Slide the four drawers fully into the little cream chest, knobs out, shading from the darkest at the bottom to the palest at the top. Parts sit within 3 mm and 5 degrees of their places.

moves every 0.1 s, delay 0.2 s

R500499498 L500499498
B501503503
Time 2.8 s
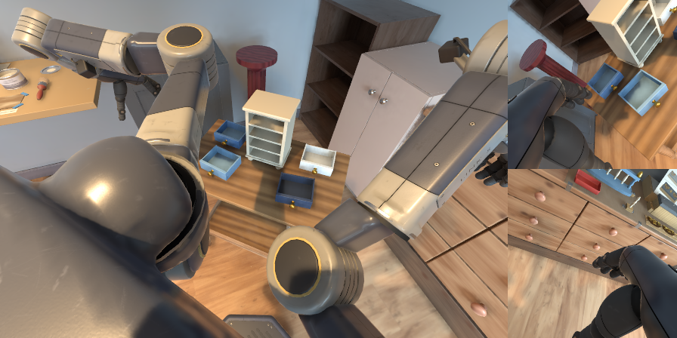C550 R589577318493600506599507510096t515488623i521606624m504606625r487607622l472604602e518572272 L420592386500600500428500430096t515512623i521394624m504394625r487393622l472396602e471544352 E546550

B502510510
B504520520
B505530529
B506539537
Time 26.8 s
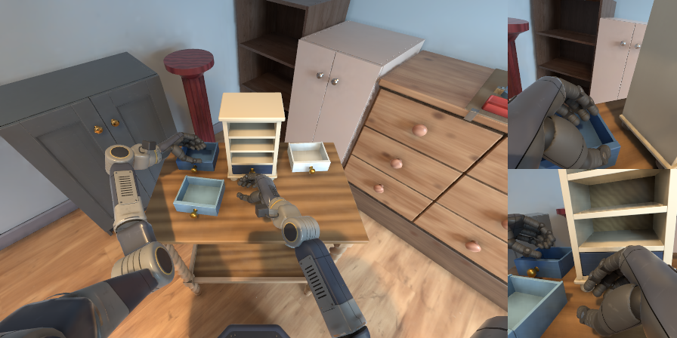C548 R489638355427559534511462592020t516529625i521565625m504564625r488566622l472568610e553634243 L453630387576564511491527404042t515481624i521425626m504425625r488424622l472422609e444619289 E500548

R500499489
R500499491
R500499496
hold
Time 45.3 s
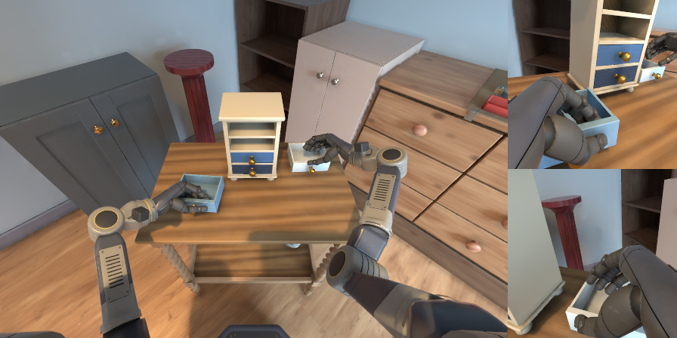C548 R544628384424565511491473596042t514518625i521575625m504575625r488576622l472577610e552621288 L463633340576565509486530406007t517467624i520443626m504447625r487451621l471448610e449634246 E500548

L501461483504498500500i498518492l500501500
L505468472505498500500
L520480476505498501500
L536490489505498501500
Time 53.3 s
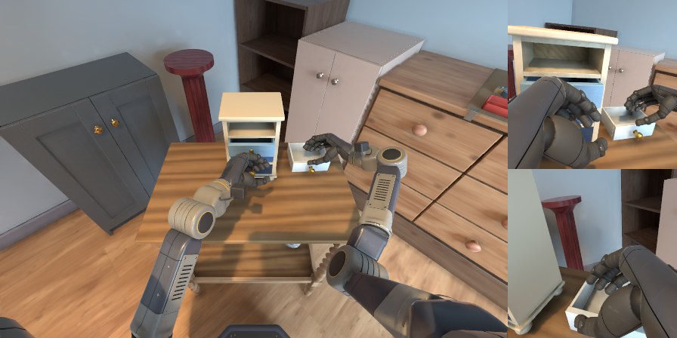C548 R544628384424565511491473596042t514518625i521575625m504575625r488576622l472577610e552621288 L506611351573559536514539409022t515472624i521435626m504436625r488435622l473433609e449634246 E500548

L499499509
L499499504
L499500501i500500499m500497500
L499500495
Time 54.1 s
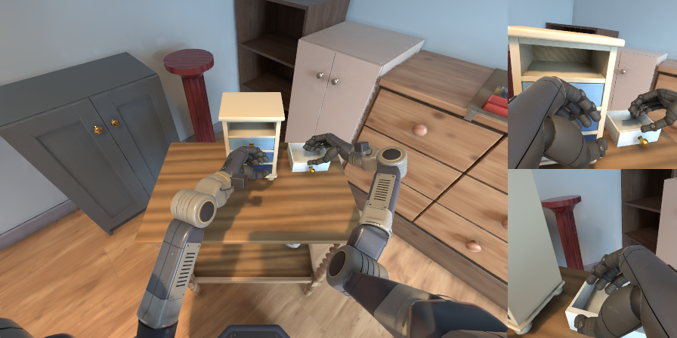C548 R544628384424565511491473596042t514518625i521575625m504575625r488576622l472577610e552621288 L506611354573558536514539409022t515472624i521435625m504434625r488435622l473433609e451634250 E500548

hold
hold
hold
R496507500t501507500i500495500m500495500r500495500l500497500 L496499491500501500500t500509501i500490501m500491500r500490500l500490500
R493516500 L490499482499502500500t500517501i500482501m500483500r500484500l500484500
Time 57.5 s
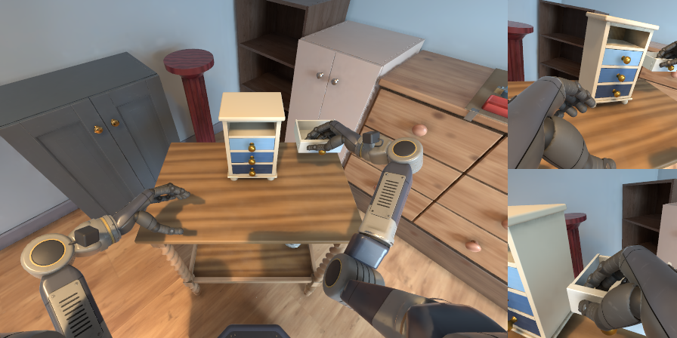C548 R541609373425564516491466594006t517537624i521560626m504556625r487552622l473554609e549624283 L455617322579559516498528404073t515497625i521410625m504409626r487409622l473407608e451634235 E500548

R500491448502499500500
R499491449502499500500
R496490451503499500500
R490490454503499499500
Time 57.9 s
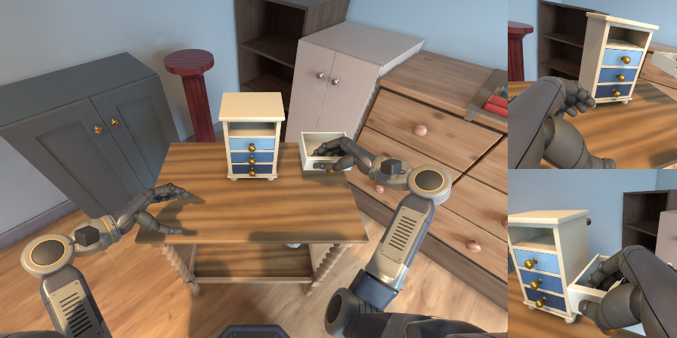C548 R541605351426564519492462592006t517537624i521560626m504556625r487552622l473554609e549631268 L455617322579559516498528404073t515497625i521410625m504409626r487409622l473407608e451634235 E500548

R477490468503500499500
R465491484503500500500
R459492498503500500500
R459493505503500500500
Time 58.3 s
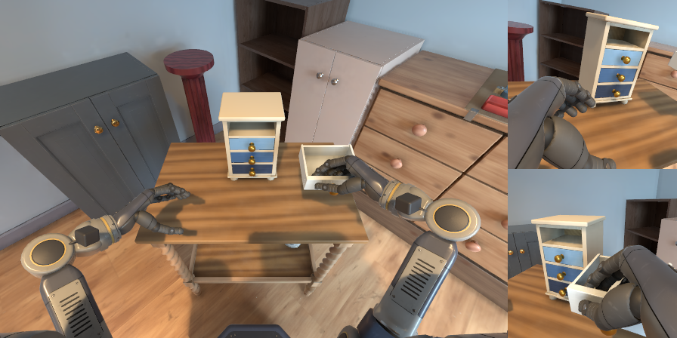C548 R536600333426564522492458591006t517537624i521560626m504556625r488552622l473554609e549634252 L455616322579559516498528404073t515497625i521410625m504409626r487409622l473407608e451634236 E500548

R459493507
R459493508502500500500
R459492508503500500500t499527488i499482493m500493497
R460493508503500500500
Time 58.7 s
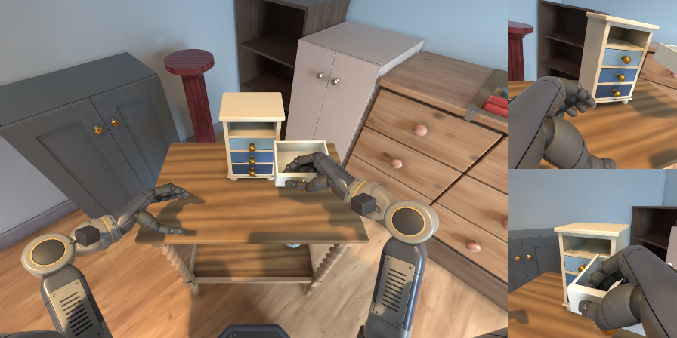C548 R518597334426563524491456589006t517537624i521560626m504556625r488552622l473554609e550634247 L455617322579559516498528404073t515497625i521410625m504409626r487409622l473407608e451634235 E500548

R460493507503500500500
R462493507503501500500
R470495505
R480496503
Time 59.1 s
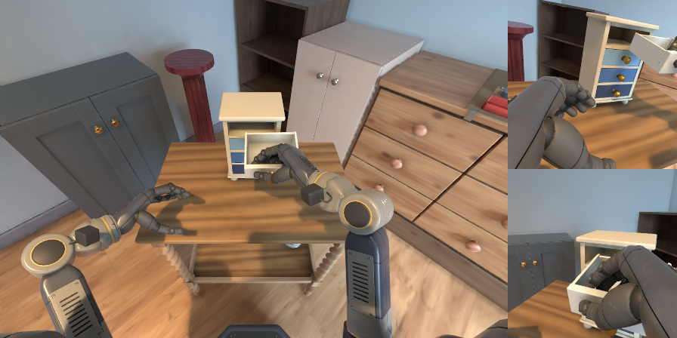C548 R500595338426562526491452587006t516537624i521560626m504556625r488552622l473554609e548634251 L455617322579559516498528404073t515497625i521410625m504409626r487409622l473407608e451634235 E500548

R491498501501500500500
R498499500
Rt498526489
hold
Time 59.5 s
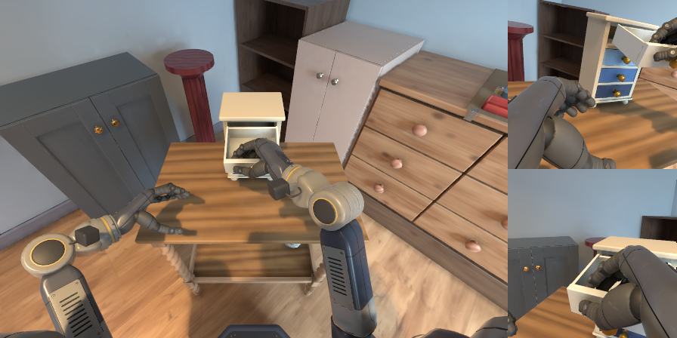C548 R490593340427562528492451587006t516537624i521560626m504556625r488552622l473554609e546634254 L455617322579559516498528404073t515497625i521410625m504409626r487409622l473407608e451634235 E500548

hold
hold
R501499499
R502499499
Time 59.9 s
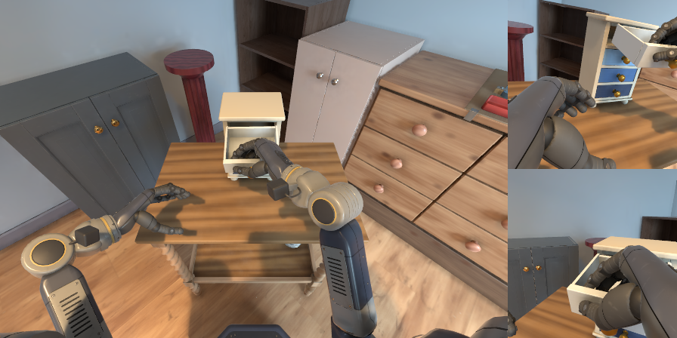C548 R490593340427562528492451587006t516536625i521560625m504556625r488552622l473554609e546634254 L455617322579559516498528404073t515497625i521410625m504409626r487409622l473407608e451634235 E500548

hold
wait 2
Rt502526489i500487496
hold
Rt501526489i499487495
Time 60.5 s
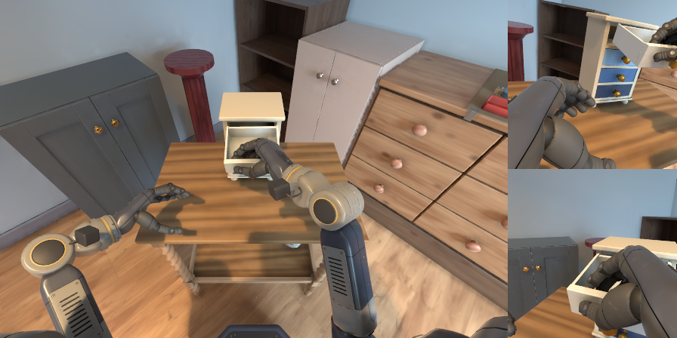C548 R490593340427562528492451587006t516536625i521560625m504556625r488552622l473554609e546634254 L455617322579559516498528404073t515497625i521410625m504409626r487409622l473407608e451634235 E500548

Rt499525489
Rt498525489
Ri500488496
hold
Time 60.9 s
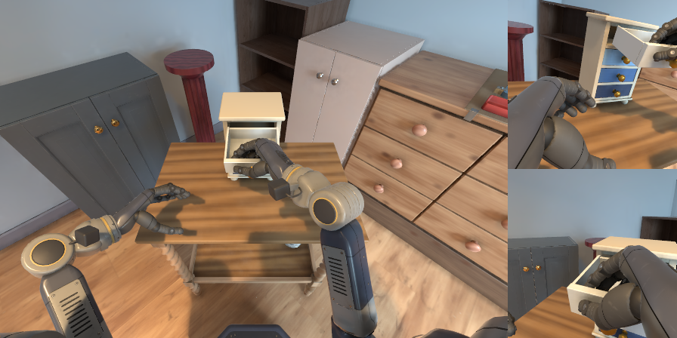C548 R490593340427562528492451587006t517537624i520561626m504556625r488552622l473554609e546634254 L455617322579559516498528404073t515497625i521410625m504409626r487409622l473407608e451634235 E500548

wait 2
R500501503500498500500
R501502507500497501500e494499505
R501501509
R500501508
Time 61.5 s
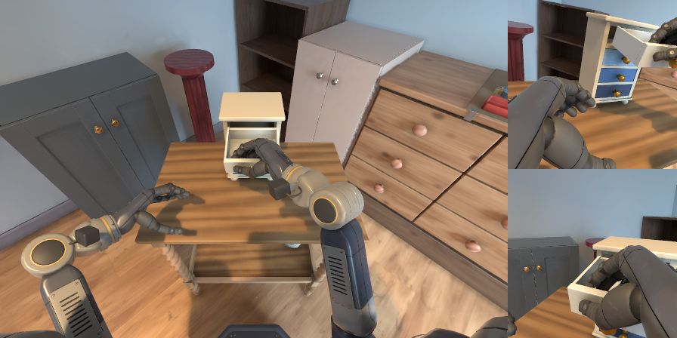C548 R490593341426562527490451587006t516537624i520561626m504556626r488552622l473554609e546634255 L455617322579559516498528404073t515497625i521410625m504409626r487409622l473407608e451634235 E500548

R501501506
R501501504
R501500503498500500500
R501499503495500500500
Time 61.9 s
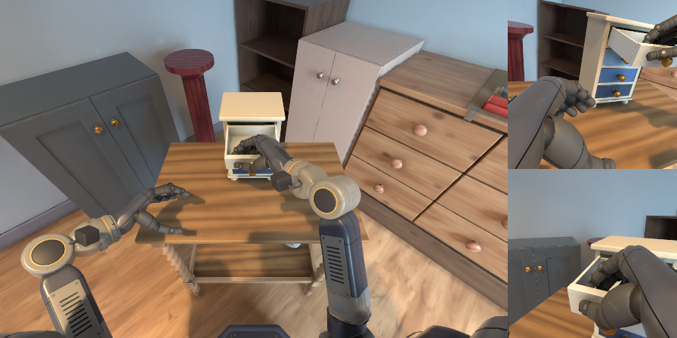C548 R490594345425561526490451586006t516537624i520561626m504556626r488552622l473554609e544633257 L455616322579559516498528404073t515497625i521410625m504409626r487409622l473407608e451634235 E500548

R500496503492500500500
R500494503492500500500
R501493504493500500500
R501493506495500499500
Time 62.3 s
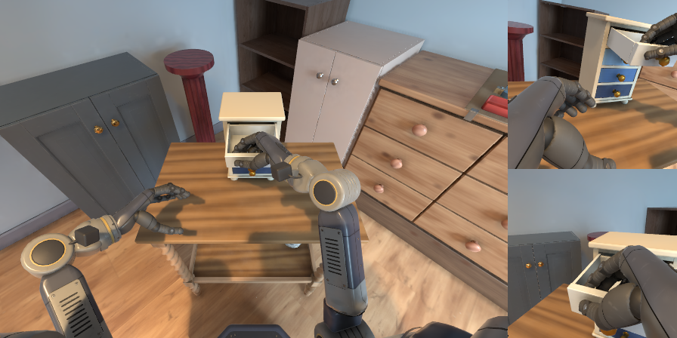C548 R490594346425563521490457590006t516537624i520561626m504556626r488552622l473554609e542632261 L455616322579559516498528404073t515497625i521410625m504409626r487409622l473407608e451634235 E500548

R501494509497500499500
R500496511
R500498511
R500498510
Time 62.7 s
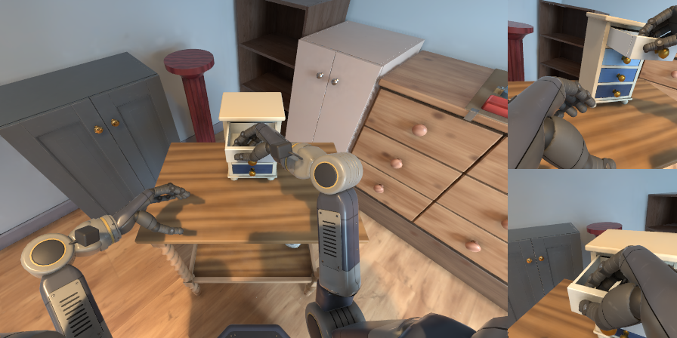C548 R490591349426565516489465593006t516537624i520561626m504556626r488552622l473554609e539629269 L455617322579559516498528404073t515497625i521410625m504409626r487409622l473407608e451634235 E500548

R501499509
R501499508501501500500
R501499505
R500499501501500500500
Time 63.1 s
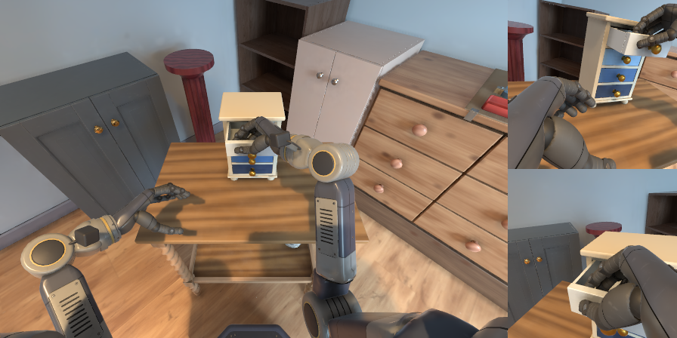C548 R490591354426565516489465593006t516537624i520561626m504556626r488552622l473554609e538628272 L455616322579559516498528404073t515497625i521410625m504409626r487409622l473407608e451634235 E500548

hold
hold
Rt501518493i500491497m500495498r500498499
Rt500506498i500497499m500498499r500499500
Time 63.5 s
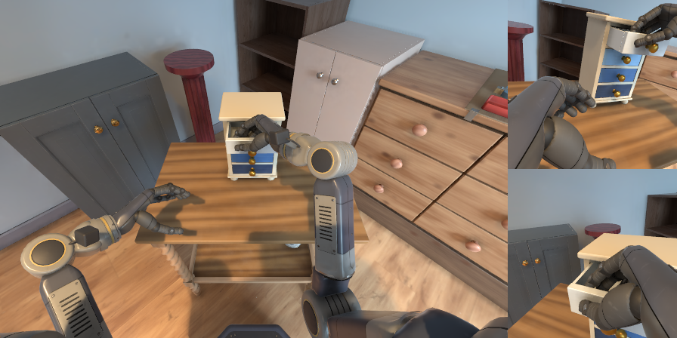C548 R490591355426565517490464593006t516537624i520561626m504556626r488552622l473554609e537627273 L455616322579559516498528404073t515497625i521410625m504409626r487409622l473407608e451634235 E500548

Rt500499500i500501500m500501500r500501500l500501500
Rt499498500i500502500m500502500r500502500l500502500
Rt499497500i500503500m500503500r500504500l500504500
Rt500497500i500504500m500504500r500505500l500505500
Rt499494500i500504500m500507500r500509499l499510500
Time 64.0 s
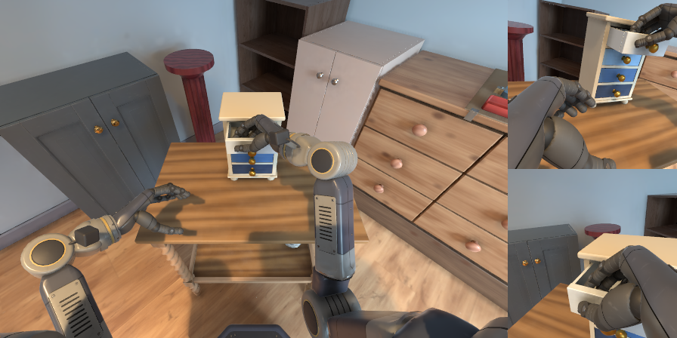C548 R490591355426565517490464593010t517535625i521563626m503558626r487553622l473555609e537627273 L455616322579559516498528404073t515497625i521410625m504409626r487409622l473407608e451634235 E500548

Ri500500499r500509500
Rt499497500r500507500l500506500
hold
R501498499
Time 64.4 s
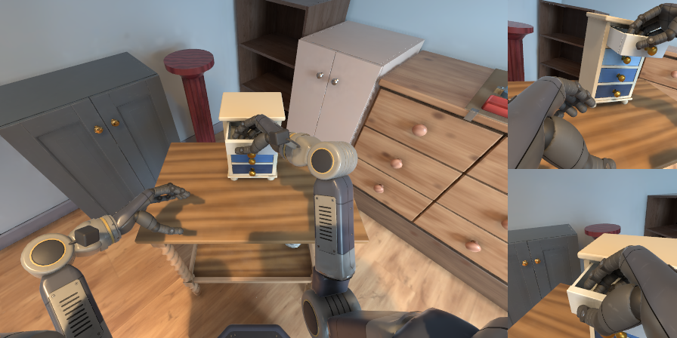C548 R490591355426565517490464593021t516529625i521566626m503564626r487562621l472565609e537627273 L455617322579559516498528404073t515497625i521410625m504409626r487409622l473407608e451634235 E500548

R502490498500502501500
R502481496500504502500
R501474488501507503500
R501473478501509503500
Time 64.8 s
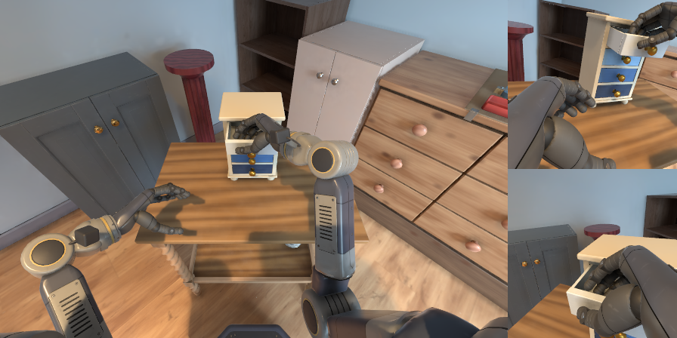C548 R490589355425564518491464593022t515528625i521565625m503565626r487565622l473567609e537627273 L455617322579559516498528404073t515497625i521410625m504409626r487409622l473407608e451634235 E500548

R499487464501510503500
R497504456501509503500
R498522464501506502500
R499534480501503501500
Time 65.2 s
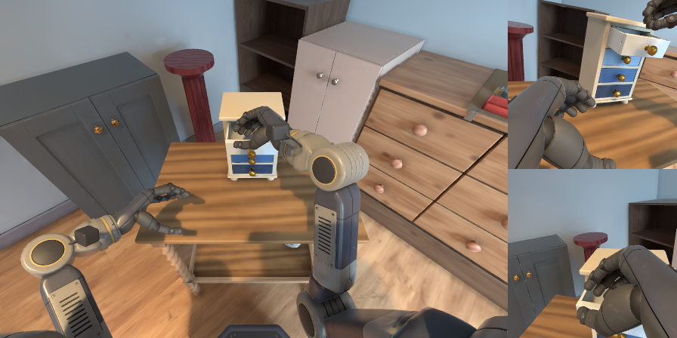C548 R491580346426561528504463593022t515528625i521565625m503565626r487565622l473567609e536628270 L455617322579559516498528404073t515497625i521410625m504409626r487409622l473407608e451634235 E500548

R500537494500501501500
R500533504
R500519514
R501505522
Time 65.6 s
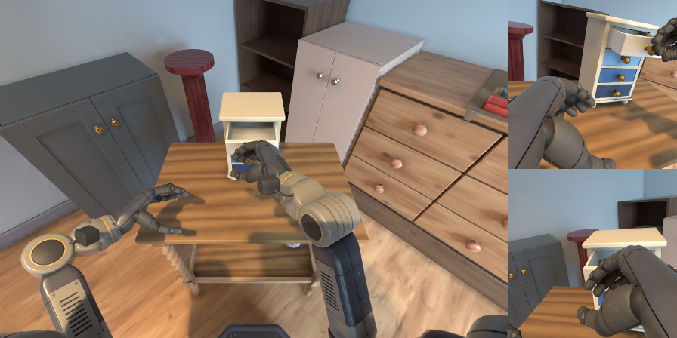C548 R490592337426559533511462592022t515528625i521565625m503565626r487565622l473567609e547634251 L455616323579559516498528404073t515497625i521410625m504409626r487409622l473407608e451634236 E500548

R501499527
R500500528
R501500526
R501500523m500500499
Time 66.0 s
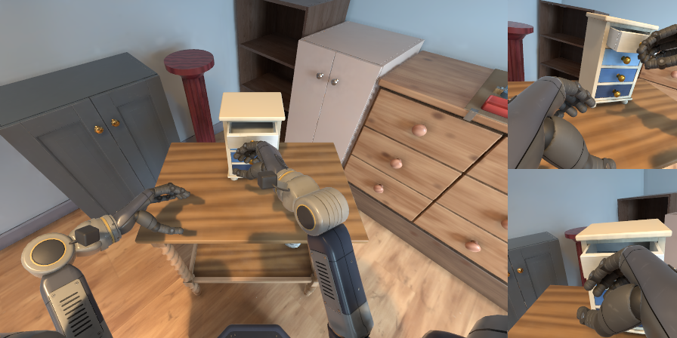C548 R490597346426559533511462592021t515528625i521565625m504565626r487565621l473567609e545634254 L455616323579559516498528404073t515497625i521410625m504409626r487409622l473407608e451634236 E500548

R501499516
R500499509
R500499504
R500499500m500502501
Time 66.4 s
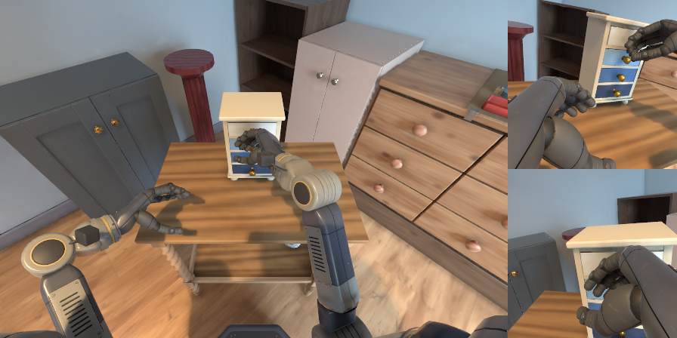C548 R490597356426559533511462592021t515528625i521565625m504564625r487565622l473567609e541632261 L455617322579559516498528404073t515497625i521410625m504409626r487409622l473407608e451634235 E500548

R500500495
R500500490500500500500m500503501
R500499491
hold
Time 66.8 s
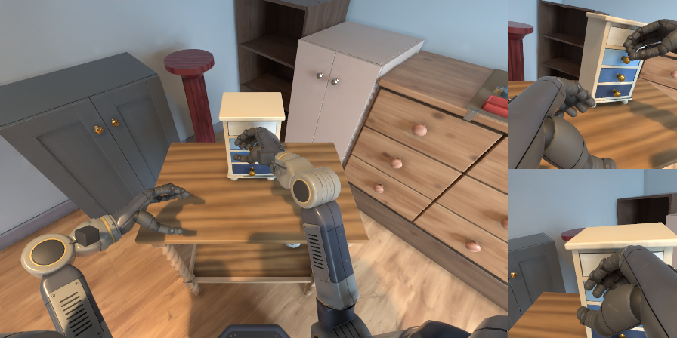C548 R490597356426559534512462592021t515528625i521565625m504565625r487565622l473567609e542632260 L455617322579559516498528404073t515497625i521410625m504409626r487409622l473407608e451634235 E500548

Rm500499500
hold
R501499498t500496500i500504500m500504500r500504500l500505501
R504499491500499500500t500488500i500512500m500513500r500512500l500513501
R510499482499498500500t500480499i500520500m500517500r500515501l499520500
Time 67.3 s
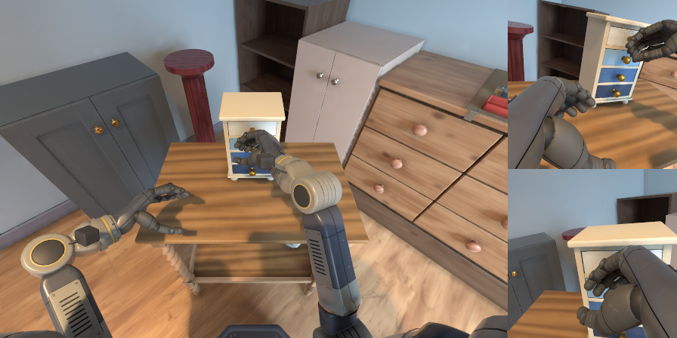C548 R490597354426559533511462592021t515528625i521565625m504565625r487565622l473567609e542632259 L455616322579559516498528404073t515497625i521410625m504409626r487409622l473407608e451634235 E500548

R523502478498497501500t500479499i500521500m500519500r500519500l500517499
R535506477498497501500t500486500m500514500r500515500
R541508476497496500500
R543508476497495501500l500503499
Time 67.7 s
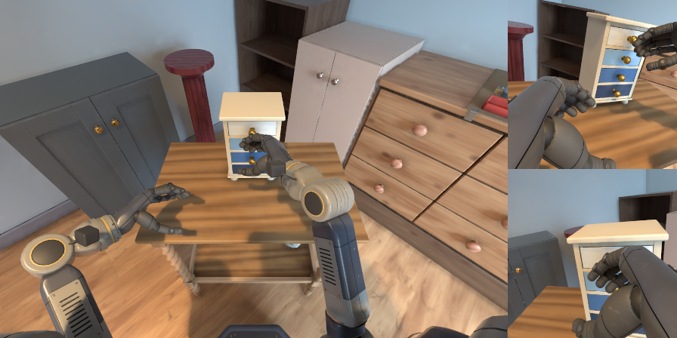C548 R497598347425559530509464593065t515507624i521588625m504585626r487585622l472589609e547634252 L455616322579559516498528404073t515497625i521410625m504409626r487409622l473407608e451634235 E500548

R544509477497495501500
R545509477497495500500
R545509477498495500500
R544509477498496501500
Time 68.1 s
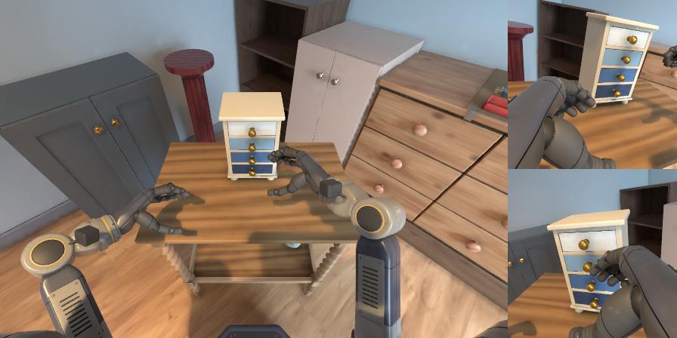C548 R513601338423559524504467594073t515503625i521591625m504590625r487591622l473592608e551634245 L455616322579559516498528404073t515497625i521410625m504409626r487409622l473407608e451634236 E500548

R542508478497496501500
R538507480497496501500
R529506485498496500500
R519504490
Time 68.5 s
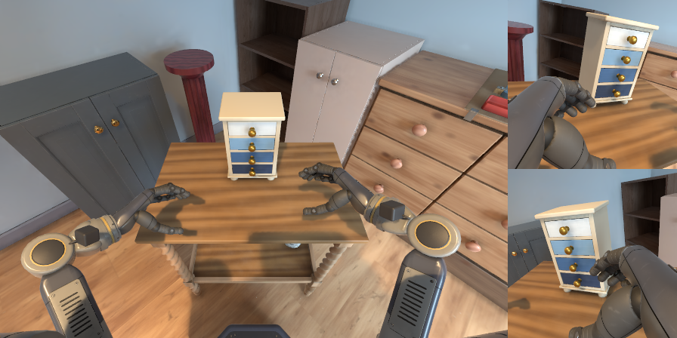C548 R532605328421559517499470596073t515503625i521591625m504590625r487591622l473593608e550634241 L455616323579559516498528404073t515497625i521410625m504409626r487409622l473407608e451634236 E500548

R509502495499499500500
R503501498499499500500
hold
hold
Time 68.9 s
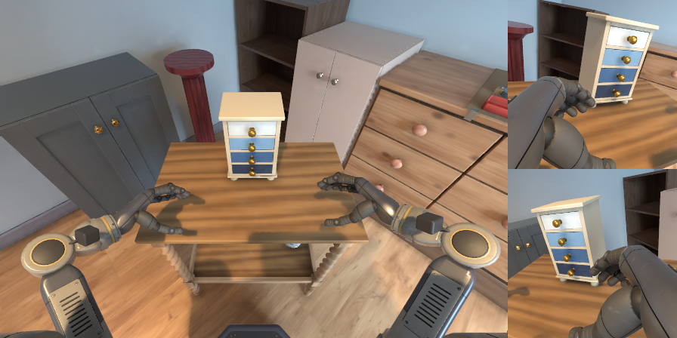C548 R541607323421559514496472596073t515503625i521591625m504590625r487591622l473593608e549634244 L455616322579559516498528404073t515497625i521410625m504409626r487409622l473407608e451634236 E500548

hold
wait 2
R499499500
hold
hold
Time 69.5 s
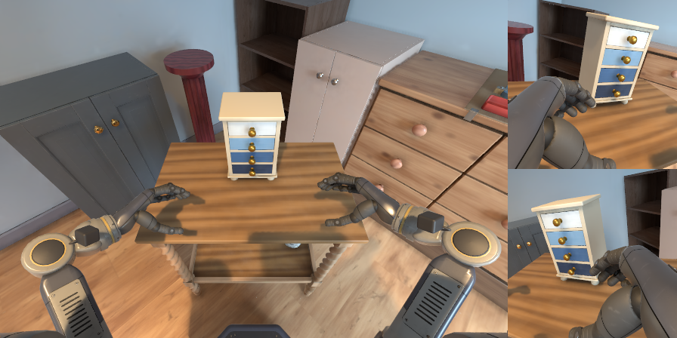C548 R541607323421559513495473596073t515503625i521591625m504590625r487591622l473593608e549634245 L455616322579559516498528404073t515497625i521410625m504409626r487409622l473407608e451634236 E500548

hold
hold
hold
R500500499
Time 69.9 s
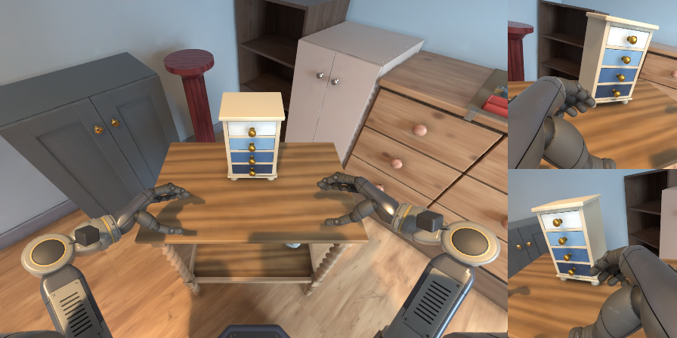C548 R541607324421559513495473596073t515503625i521591625m504590625r487591622l473593608e549634245 L455616322579559516498528404073t515497625i521410625m504409626r487409622l473407608e451634236 E500548

hold
hold
hold
hold
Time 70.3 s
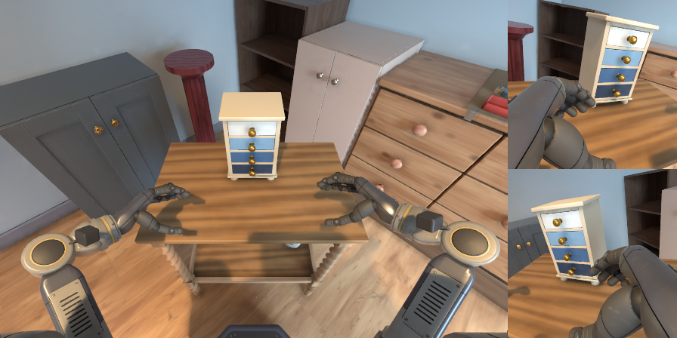C548 R541607324421559513495473596073t515503625i521591625m504590625r487591622l473593608e549634245 L455616322579559516498528404073t515497625i521410625m504409626r487409622l473407608e451634236 E500548

done
